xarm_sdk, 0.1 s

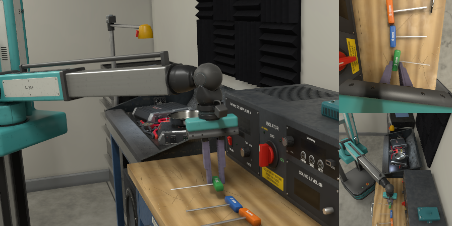R 947 -120 891, 6 -2 -100, -82 -57 -4, 21. Camera 1457 -1221 1340, -49 84 -22, 87 49 -5
arm.set_servo_cartesian([947.2, -120.4, 890.5, -177.9, -2.6, -55.0])
arm.set_gripper_position(142)

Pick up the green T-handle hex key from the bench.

arm.set_servo_cartesian([935.2, -131.7, 898.5, -177.9, -2.6, -73.0])
arm.set_gripper_position(110)
